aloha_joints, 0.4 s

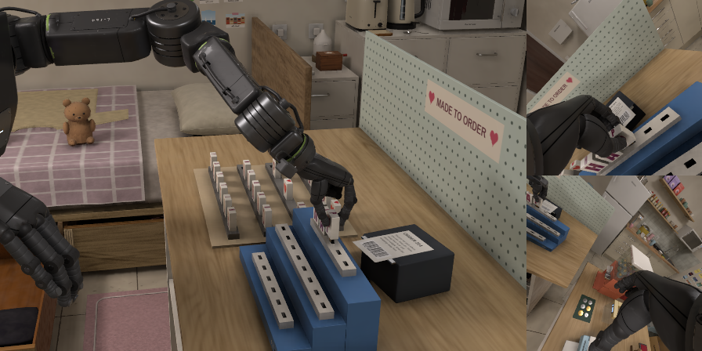R joints -60 76 87 126 86 -81 22, 379 -424 303, 0 0 -100, 100 0 0, 81, tips 13 -10 103, 18 89 104, 3 90 105, -11 90 102, -24 88 86. L joints 97 11 -114 71 59 -68 93, 666 56 149, 9 4 -100, -93 -34 -10, 10, tips 13 -26 105, 20 -47 106, 5 -49 105, -8 -36 47, -18 -35 43. Torso joints 767. Base. Camera 650 -930 627, -9 92 -38, 99 10 1
[1.695, 0.197, -1.987, 1.246, 1.027, -1.181, 1.625, 0.12, 0.013, -0.026, 0.105, 0.020, -0.047, 0.106, 0.005, -0.049, 0.105, -0.008, -0.036, 0.047, -0.018, -0.035, 0.043, -1.053, 1.321, 1.524, 2.196, 1.496, -1.414, 0.381, 1.00, 0.013, -0.010, 0.103, 0.018, 0.089, 0.104, 0.003, 0.090, 0.105, -0.011, 0.090, 0.102, -0.024, 0.088, 0.086, 0.767, 0.000, 0.000, 0.000]

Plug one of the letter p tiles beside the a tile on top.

[1.687, 0.196, -1.990, 1.244, 1.018, -1.177, 1.630, 0.00, 0.013, -0.038, 0.101, 0.018, -0.039, 0.103, 0.005, -0.045, 0.103, -0.008, -0.036, 0.047, -0.018, -0.035, 0.043, -1.053, 1.321, 1.524, 2.196, 1.496, -1.414, 0.381, 1.00, 0.013, -0.010, 0.103, 0.018, 0.089, 0.104, 0.003, 0.090, 0.105, -0.011, 0.090, 0.102, -0.024, 0.088, 0.086, 0.767, 0.000, 0.000, 0.000]
